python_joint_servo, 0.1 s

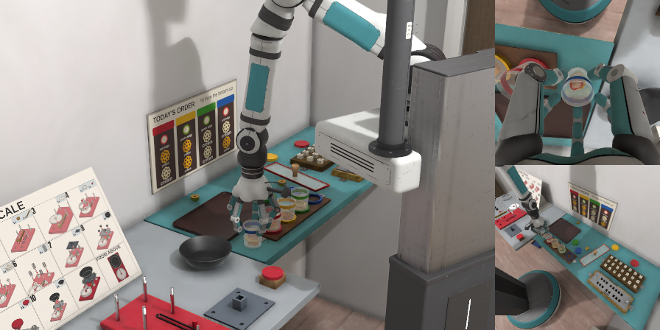R joints -38 52 119 -1 8 -28, 380 250 60, 0 0 -100, 39 92 0, 62, tips 0 -39 146, 37 -12 146, 23 32 146, -23 32 146, -37 -12 147. Torso joints 835. Base. Camera -1065 1154 971, 78 -48 -40, -53 -85 -1
arm.servo_j([-0.664, 0.914, 2.076, -0.013, 0.146, -0.496])
arm.gripper.move(0.062)
arm.move_thumb(0.000, -0.039, 0.146)
arm.move_index(0.037, -0.012, 0.146)
arm.move_middle(0.023, 0.032, 0.146)
arm.move_ring(-0.023, 0.032, 0.146)
arm.move_little(-0.037, -0.012, 0.147)
torso.move(0.835)
base.move(0.000, 0.000, 0.000)

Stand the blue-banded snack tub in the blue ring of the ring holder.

arm.servo_j([-0.665, 0.914, 2.079, -0.014, 0.144, -0.494])
arm.gripper.move(0.054)
arm.move_thumb(0.000, -0.035, 0.146)
arm.move_index(0.033, -0.011, 0.146)
arm.move_middle(0.021, 0.028, 0.146)
arm.move_ring(-0.020, 0.027, 0.146)
arm.move_little(-0.032, -0.010, 0.147)
